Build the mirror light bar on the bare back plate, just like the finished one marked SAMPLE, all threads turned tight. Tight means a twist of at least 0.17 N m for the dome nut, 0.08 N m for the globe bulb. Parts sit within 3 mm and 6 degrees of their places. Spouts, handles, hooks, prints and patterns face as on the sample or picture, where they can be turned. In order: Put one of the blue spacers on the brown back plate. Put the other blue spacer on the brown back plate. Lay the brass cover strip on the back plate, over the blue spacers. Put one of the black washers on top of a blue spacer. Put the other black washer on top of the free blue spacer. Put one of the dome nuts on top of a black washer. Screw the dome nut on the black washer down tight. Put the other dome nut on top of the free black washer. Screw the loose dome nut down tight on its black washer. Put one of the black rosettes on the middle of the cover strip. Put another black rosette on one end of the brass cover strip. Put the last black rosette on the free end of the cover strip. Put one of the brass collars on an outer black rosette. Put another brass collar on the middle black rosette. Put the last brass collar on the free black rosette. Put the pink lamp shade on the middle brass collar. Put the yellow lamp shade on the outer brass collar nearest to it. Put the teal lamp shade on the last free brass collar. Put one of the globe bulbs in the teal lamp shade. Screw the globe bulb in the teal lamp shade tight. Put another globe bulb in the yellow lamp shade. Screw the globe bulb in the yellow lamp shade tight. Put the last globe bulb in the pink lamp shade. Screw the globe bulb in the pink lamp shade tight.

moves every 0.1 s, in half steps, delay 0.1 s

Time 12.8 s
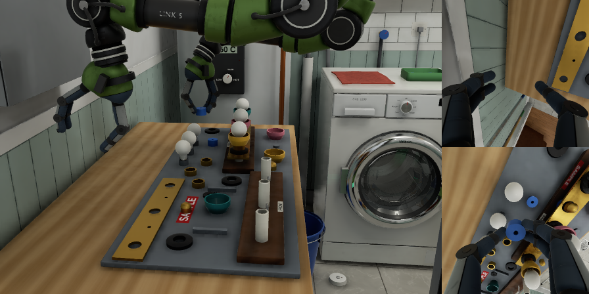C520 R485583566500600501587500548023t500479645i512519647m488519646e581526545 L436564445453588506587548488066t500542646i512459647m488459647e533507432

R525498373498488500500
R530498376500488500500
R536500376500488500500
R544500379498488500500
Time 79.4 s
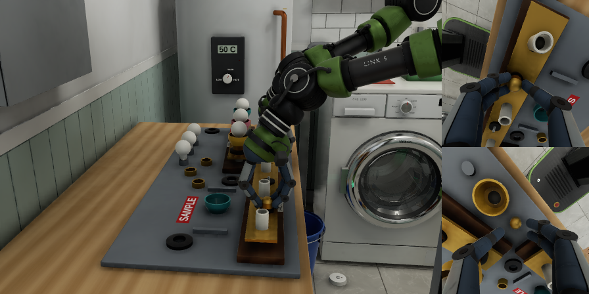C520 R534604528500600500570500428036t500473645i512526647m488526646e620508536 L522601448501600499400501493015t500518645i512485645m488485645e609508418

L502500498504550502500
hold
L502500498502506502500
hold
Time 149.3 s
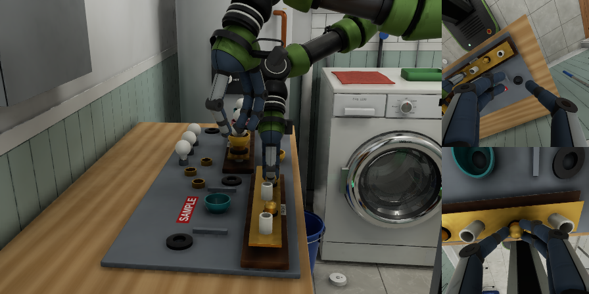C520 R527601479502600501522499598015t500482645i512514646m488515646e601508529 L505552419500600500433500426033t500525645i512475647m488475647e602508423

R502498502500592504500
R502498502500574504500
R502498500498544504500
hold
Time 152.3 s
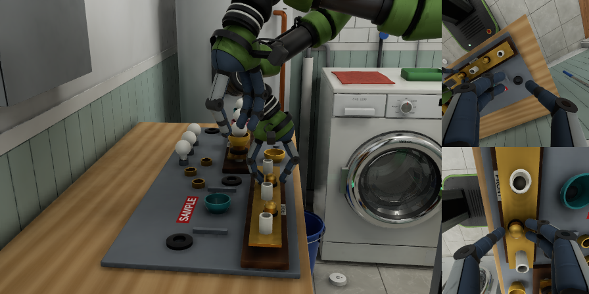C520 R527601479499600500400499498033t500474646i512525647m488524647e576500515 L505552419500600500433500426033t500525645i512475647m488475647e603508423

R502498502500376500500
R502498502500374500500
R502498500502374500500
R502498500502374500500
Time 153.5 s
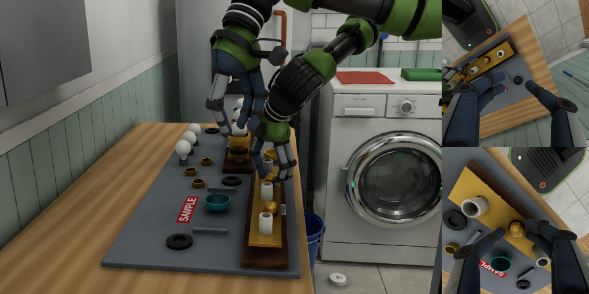C520 R527601479500600500573500431033t500474646i512525647m488524647e595506518 L505552419500600500433500426033t500525645i512475647m488475647e602508423

R502498502500378502500
R502498500498384502500
R502500500498392502500
R500500500498406502500
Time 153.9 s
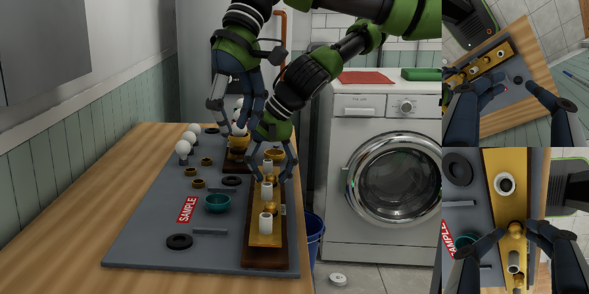C520 R527601479501600500600499500033t500474646i512525647m488524647e604508528 L505552419500600500433500426033t500525645i512475647m488475647e602508423

R500498500498418502500
R498498502500446502500
R498498500500472502500
hold
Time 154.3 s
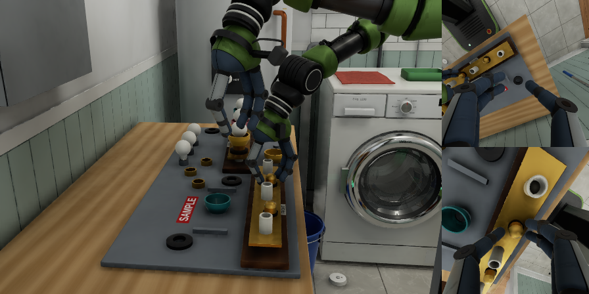C520 R527601479500600500590500544033t500474646i512525647m488524647e607509531 L505552419500600500433500426033t500525645i512475647m488475647e602508423

hold
hold
Rt500504500i500496500m500497500
Rt500506500i500495500m500495500
Rt500506500i500495500
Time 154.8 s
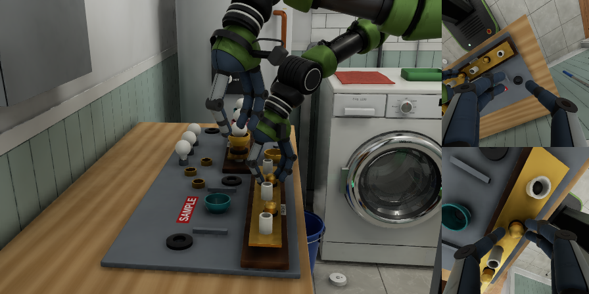C520 R527601479500600500589500545030t500476646i512523647m488523647e607509531 L505552419500600500433500426033t500525645i512475647m488475647e602508423

Rt500506500i500495500m500495500
Rt500506500i500495500m500495500
Rt500506500i500495500m500495500
Rt500501499i500495500m500495500
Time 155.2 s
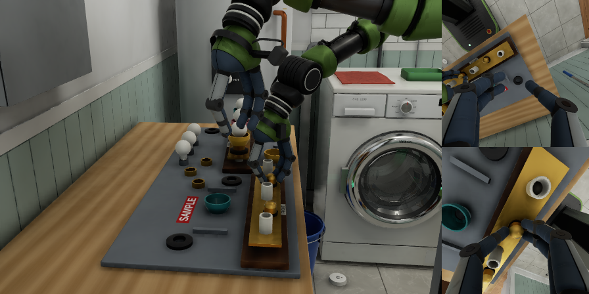C520 R527601479500600500589500545019t500482646i512517647m488518647e607509531 L505552419500600500433500426033t500525645i512475647m488475647e602508423

Rt500504498i500498499m500498499
Rt500508497i500496498m500496498
Rt500512495i500494497m500493497
R502498502500504500500t500513495i500492497m500492497
R504498502500526500500
R504496504500554500500
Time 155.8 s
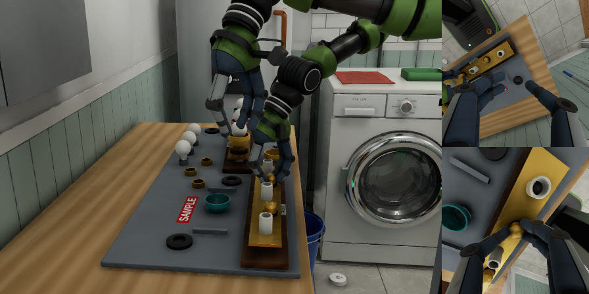C520 R527601479500600500590500544016t500483645i512516646m488516646e607509531 L505553419500600500433500426033t500525645i512475647m488475647e602508423

R504496504500580500500
R504496504500596500500
R504496502500608502500
R504496504502616502500
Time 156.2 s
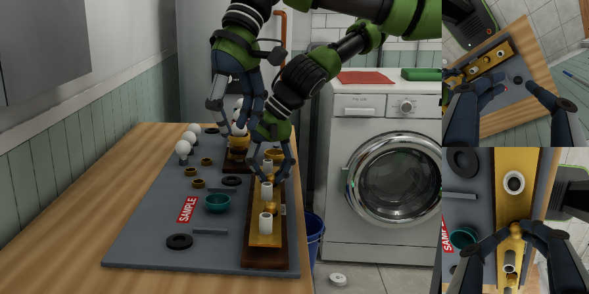C520 R527601479501600499600499496016t500483645i512515646m488516646e605508529 L505553419500600500433500426033t500525645i512475647m488475647e602508423

R502496502502622502500
R502496502502626500500
R502496502502628500500
R502496502502626500500
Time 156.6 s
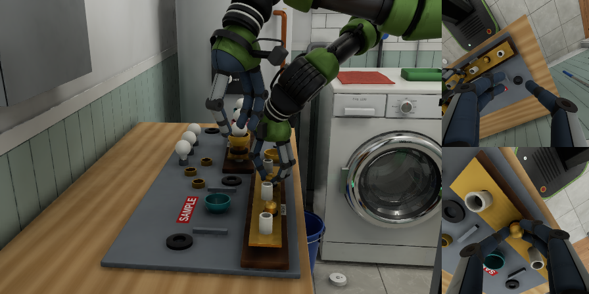C520 R527601479500600499569499428016t500483645i512515646m488516646e598507521 L505552419500600500433500426033t500525645i512475647m488475647e603508423

R502496502502626498500
R504496502502624498500
R504496502500626498500
R502496502500626500500
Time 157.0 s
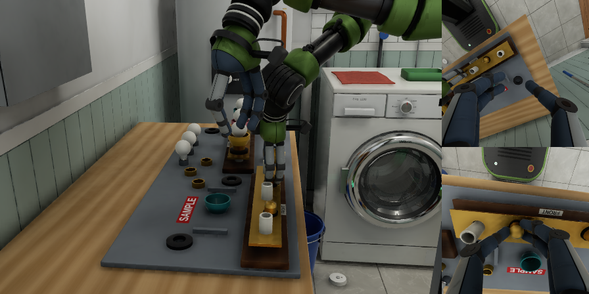C520 R527601479500600499498499400016t500484645i512516646m488516646e586503511 L505553419500600500433500426033t500525645i512475647m488475647e602508423

R502496500500626500500
R502496500502624498500
R502496500500624498500
R502496500500624498500
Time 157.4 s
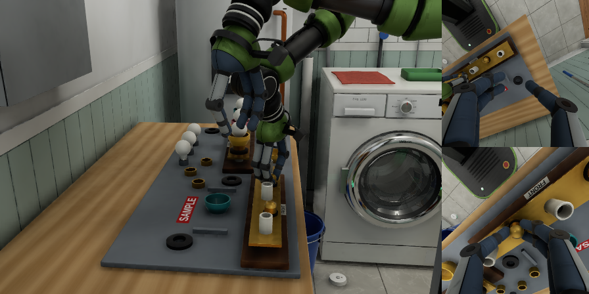C520 R528601479500600500427500431016t500484645i512516646m488516646e576498508 L505552419500600500433500426033t500525645i512475647m488475647e603508423

R502498500500626500500
R500498502500626500500
R500498502498626500500
R500498502498626500500
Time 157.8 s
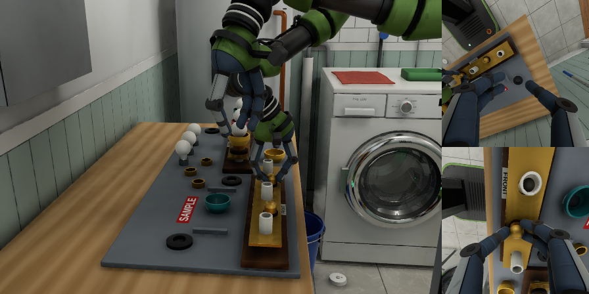C520 R528601479500600500400500503016t500483645i512516646m488516646e574499513 L505553419500600500433500426033t500525645i512475647m488475647e603508423

R500498502500626502500
R500498502500626502500
R500498502500626502500
R500498502498626502500
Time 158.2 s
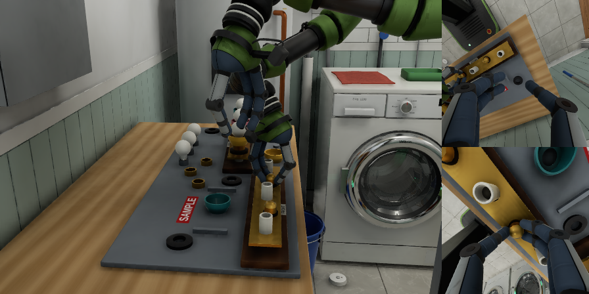C520 R528601479500600501431500573016t500483645i512516646m488516646e583504521 L505553419500600500433500426033t500525645i512475647m488475647e603508423

R500498504498626502500
R500498504500626502500
R500498504500624502500
R502498504500618502500
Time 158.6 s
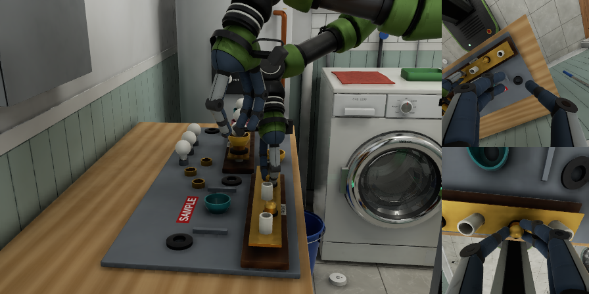C520 R527601478502600501503499600016t500483645i512516646m488516646e597507527 L505553419500600500433500426033t500525645i512475647m488475647e602508423

R502498504500610504500
R502498504500596504500
R502498504502584504500
R502496504500558504500
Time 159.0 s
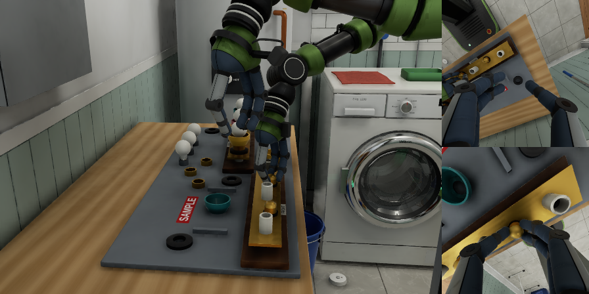C520 R527601479502600500564499577016t500483645i512515646m488516646e605508530 L505553419500600500433500426033t500525645i512475647m488475647e602508423

R502496502
hold
hold
R502496502502500502500
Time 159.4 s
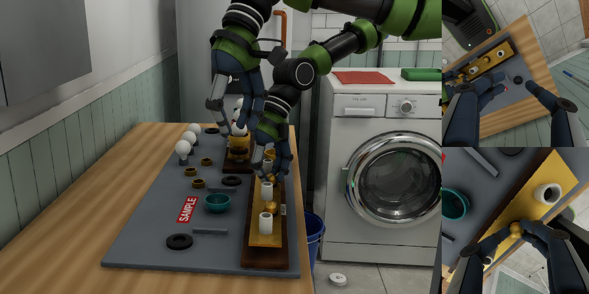C520 R527601479501600499578500563016t500483645i512515646m488516646e607509531 L505553419500600500433500426033t500525645i512475647m488475647e602508423

hold
hold
Rt500510497i500494498m500493498
Rt500504499i500498499m500497499
Rt500499500i500501500m500501500
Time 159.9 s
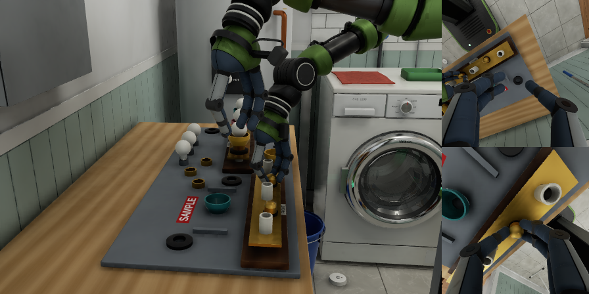C520 R527601479500600500578500563016t500483646i512516646m488516646e607509531 L505552419500600500433500426033t500525645i512475647m488475647e602508423

R502498502500494500500t500498500i500502500m500502500
R504498502500470500500t500497500i500503500m500503500
R504500502500444500500t500497500i500504500m500504500
R502500502500418500500t500494499i500506500m500506500
R500498500500404502500t500494499i500506500
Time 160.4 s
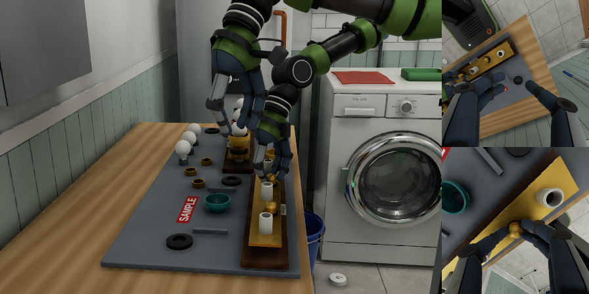C520 R527601479501600500567499574023t500479646i512519646m488519646e607509531 L505552419500600500433500426033t500525645i512475647m488475647e602508423

R500496498498392502500t500495499
R502498498498382502500t500499500m500502500
R500498498498376500500
R502498498498374500500
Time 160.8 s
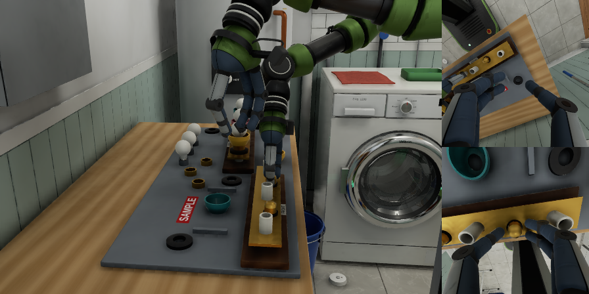C520 R527601479500600500509500600034t500473645i512524646m488524646e600508528 L505552419500600500433500426033t500525645i512475647m488475647e602508423

R502498500500374500500
R502498502500374500500
R502498502500372500500
R502498502502372498500
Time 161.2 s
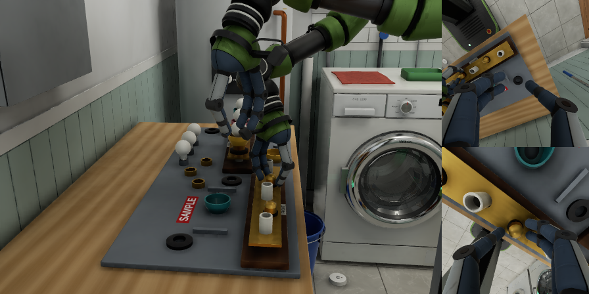C520 R527601479499600499435500576033t500474645i512524646m488524647e587505523 L505552419500600500433500426033t500525645i512475647m488475647e602508423

R502498502502374498500
R502498502502374500500
R504498502502380500500
R504498502502392500500
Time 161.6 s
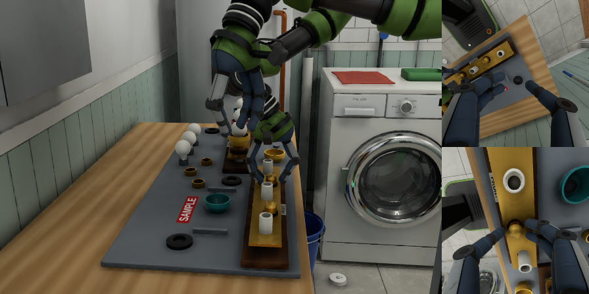C520 R527601479499600499400500507033t500474645i512524646m488524647e575500515 L505553419500600500433500426033t500525645i512475647m488475647e603508423

R504498502502422498500
R502498500500458498500
R502498500500484500500
hold
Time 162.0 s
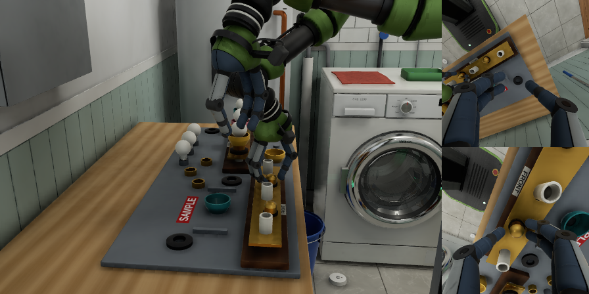C520 R528601479500600500410500456033t500474645i512524646m488524647e573497510 L505552419500600500433500426033t500525645i512475647m488475647e603508423

hold
Rm500499500
Rt500509500i500491500m500491500
Rt500512500i500489500m500488500
Rt500511500i500489500
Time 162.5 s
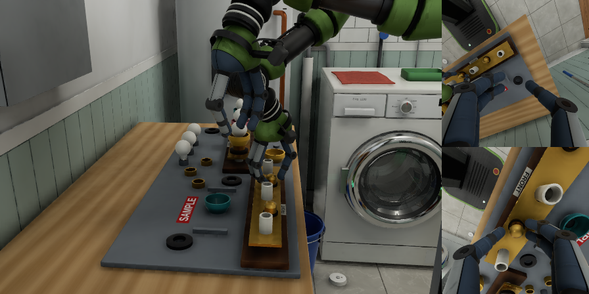C520 R528601479500600500411500454030t500476645i512523646m488523647e573498509 L505552419500600500433500426033t500525645i512475647m488475647e603508423

Rt500508497i500494498m500493498
Rt500519490i500486493m500486493
Rt500528483i500478489m500478489
R502498500500516500500t500526485i500479490m500479490
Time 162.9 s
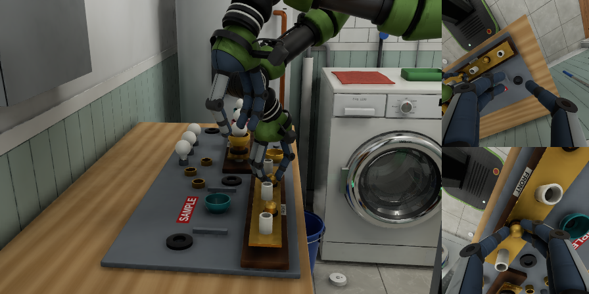C520 R528601479500600500411500454016t500483645i512516646m488516647e573498509 L505553419500600500433500426033t500525645i512475647m488475647e603508423

R500496498500540500500t500526485i500477490m500478490
R500494498500562500500t500526485m500478489
R500496498500570500500i500477489
R500496498500572500500
